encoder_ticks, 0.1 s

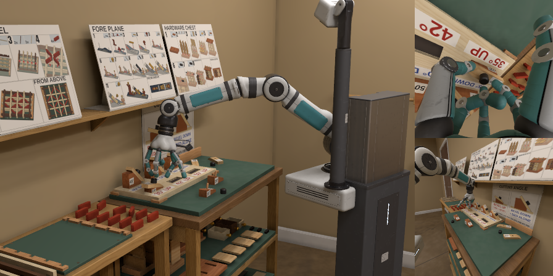R joints -53 44 62 13 64 -41, 451 607 919, -5 27 -96, 2 96 27, 43, tips 0 -39 146, 109 -35 131, 14 20 147, -15 20 147, 20 6 93. Torso joints 541. Base. Camera -1106 1687 1473, 74 -63 -22, -65 -76 0
1443,2544,2758,2195,2772,1582,43,0,-39,146,109,-35,131,14,20,147,-15,20,147,20,6,93,541,0,0,2048

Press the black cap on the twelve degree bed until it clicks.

1438,2548,2756,2183,2794,1593,43,0,-39,146,111,-36,129,14,20,147,-15,20,146,20,6,93,541,0,0,2048
